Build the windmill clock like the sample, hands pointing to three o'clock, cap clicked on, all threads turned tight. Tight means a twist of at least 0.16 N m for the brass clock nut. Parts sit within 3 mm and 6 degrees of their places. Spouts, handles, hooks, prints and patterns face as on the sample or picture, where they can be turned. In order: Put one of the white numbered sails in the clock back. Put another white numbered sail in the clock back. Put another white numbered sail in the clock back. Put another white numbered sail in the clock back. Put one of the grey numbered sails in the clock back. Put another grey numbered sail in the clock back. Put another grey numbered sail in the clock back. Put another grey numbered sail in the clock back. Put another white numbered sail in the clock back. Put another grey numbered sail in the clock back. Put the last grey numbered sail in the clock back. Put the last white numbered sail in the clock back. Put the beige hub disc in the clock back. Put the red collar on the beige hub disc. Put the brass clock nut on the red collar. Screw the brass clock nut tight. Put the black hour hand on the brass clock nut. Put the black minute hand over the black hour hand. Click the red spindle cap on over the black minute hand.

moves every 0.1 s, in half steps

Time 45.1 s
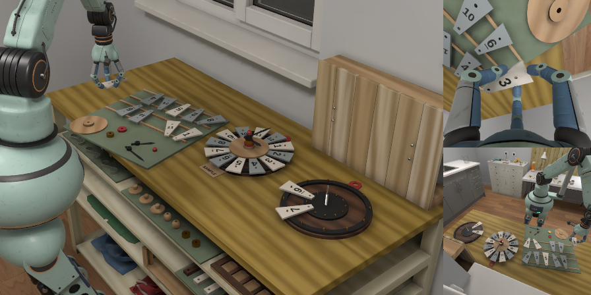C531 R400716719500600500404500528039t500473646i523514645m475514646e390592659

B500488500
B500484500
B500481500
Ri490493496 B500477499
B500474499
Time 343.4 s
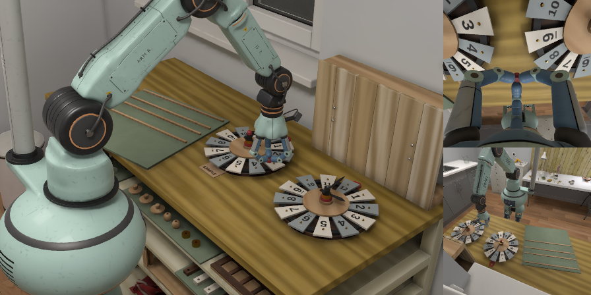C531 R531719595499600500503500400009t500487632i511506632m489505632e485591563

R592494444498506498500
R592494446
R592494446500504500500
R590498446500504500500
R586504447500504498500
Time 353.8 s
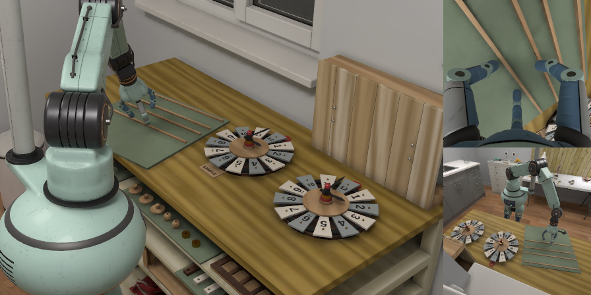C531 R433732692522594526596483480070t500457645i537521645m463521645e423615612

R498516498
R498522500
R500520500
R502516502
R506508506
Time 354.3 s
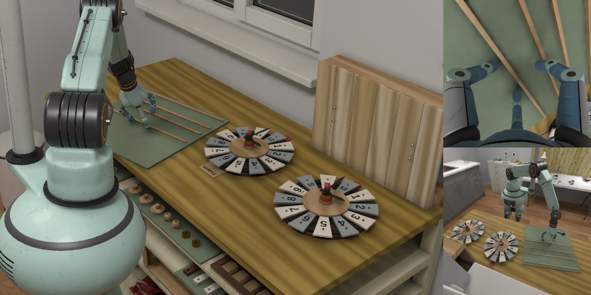C531 R433737692522594526596483480070t500457645i537521645m463521645e422618613

R510502512
R517500523
R527500535
R536502545
R538502552m502501500
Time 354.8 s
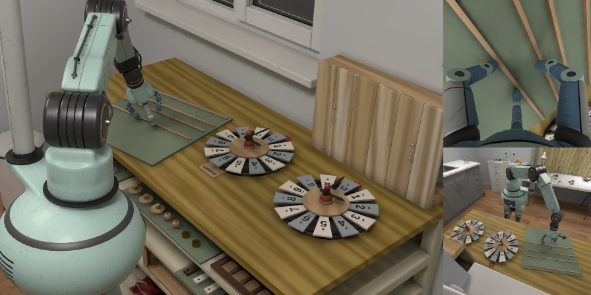C531 R438737699522594526596483480070t500457645i537521645m462521646e425625615

R536500547
R532500541
R523502529m502501500
R513502519m503501500
hold
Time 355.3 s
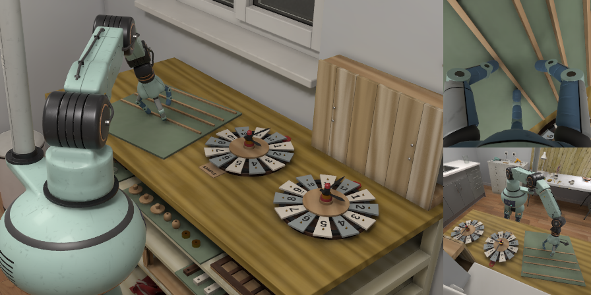C531 R445737708522594526596483480070t500457645i537521645m462522646e428636617

R502500504
hold
hold
hold
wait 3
R500500502
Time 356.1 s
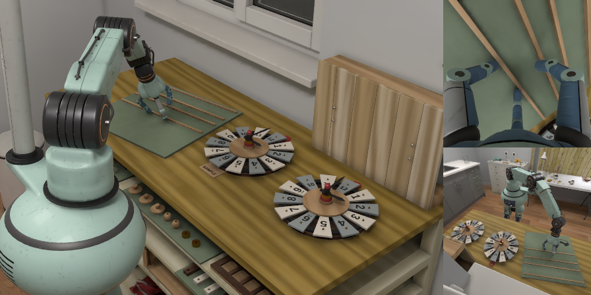C531 R446737709522594526596483480070t500457645i537521645m463522646e428636617

hold
Rm501499499
hold
R500494500
R500482500
R500474500m499500500
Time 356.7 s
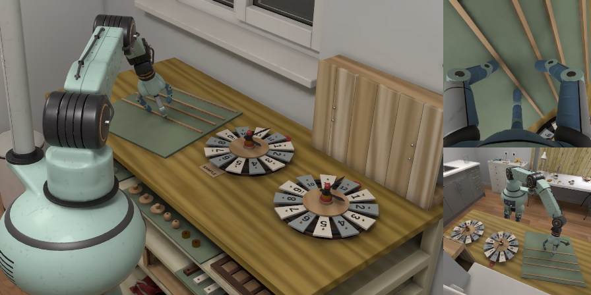C531 R446736709522594526596483480069t500457645i537521645m464521645e428635616

R500470498
R500458494
R498436488498500502500
R497424472496500504500
R496428452494500504500
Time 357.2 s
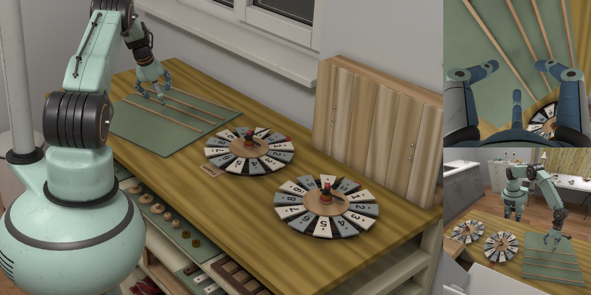C531 R445720704521595525597484480069t500457645i537521645m463521645e429621613

R493440436494500506500
R491452426492500508500
R491458420490500508500
R491462422490500508500
R493468436492500506500
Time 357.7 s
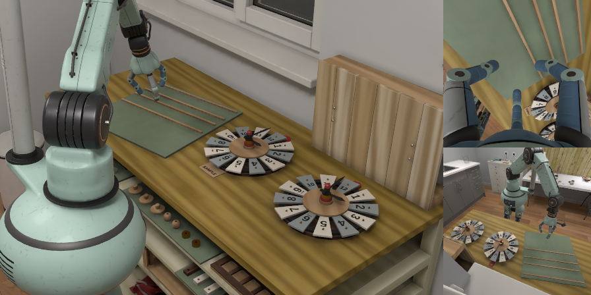C531 R443708686515597519598488481069t500457645i537521645m463521645e430598602

R496478456494500504500
R497490476
R498498490496500502500
hold
hold
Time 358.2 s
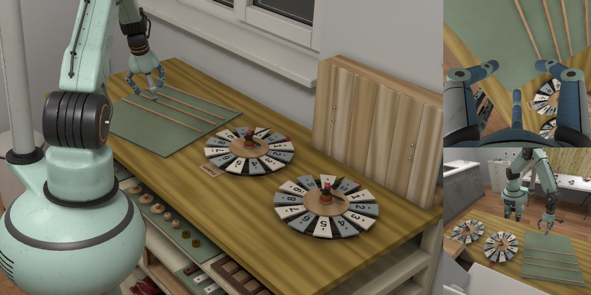C531 R442705679513598516598490482069t500457645i537521645m463521645e431593599

hold
hold
hold
hold
hold
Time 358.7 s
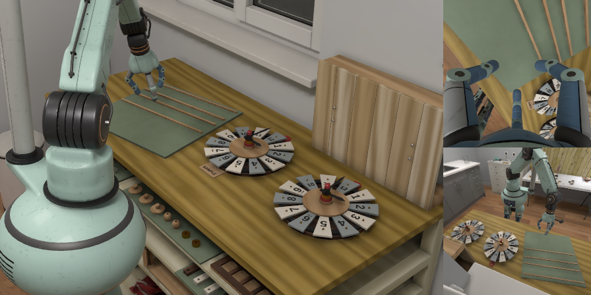C531 R442705679513598516598490482069t500457645i537521645m463521645e431593599

hold
hold
hold
hold
hold
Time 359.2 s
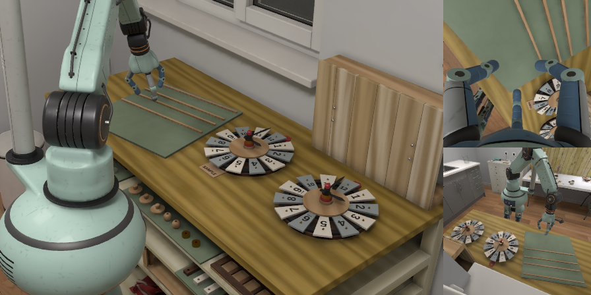C531 R442705679513598516598490482069t500457645i537521645m463521645e431593599

done
